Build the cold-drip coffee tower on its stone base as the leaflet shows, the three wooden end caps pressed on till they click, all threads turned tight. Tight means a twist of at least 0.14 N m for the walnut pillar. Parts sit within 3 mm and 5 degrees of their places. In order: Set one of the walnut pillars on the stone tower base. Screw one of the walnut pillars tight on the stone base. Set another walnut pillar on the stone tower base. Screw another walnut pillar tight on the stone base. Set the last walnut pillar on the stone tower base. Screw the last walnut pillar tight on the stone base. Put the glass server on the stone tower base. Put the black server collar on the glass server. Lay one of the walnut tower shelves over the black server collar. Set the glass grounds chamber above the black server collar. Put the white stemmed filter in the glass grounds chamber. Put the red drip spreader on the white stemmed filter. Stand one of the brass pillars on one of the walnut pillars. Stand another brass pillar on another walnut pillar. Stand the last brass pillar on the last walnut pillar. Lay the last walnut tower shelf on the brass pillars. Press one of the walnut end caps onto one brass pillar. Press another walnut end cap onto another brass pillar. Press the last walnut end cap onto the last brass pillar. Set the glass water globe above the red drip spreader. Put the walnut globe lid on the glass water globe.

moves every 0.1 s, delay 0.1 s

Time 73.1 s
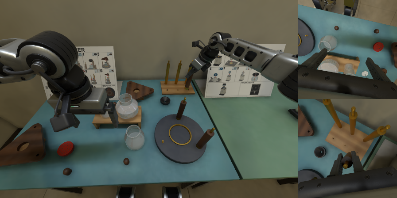C546 R557587379473593526568499573024e593535297 L463573295500600500400500500110e392525282 E500546

R455494454499467501500
R457496451499465500500e507498495
R462496447499462500500
R467496444499458500500
R471498442499456500500
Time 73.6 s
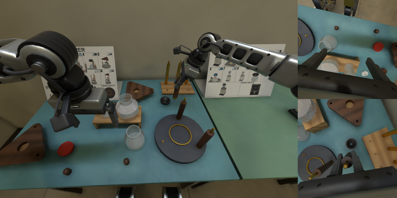C546 R535584353463593504509499600024e599535294 L463573295500600500400500500110e392525282 E500546

R476498442499455500500
R481498442499455501500
R484499443499455501500
R486500444499454500500
R488501445499454499500
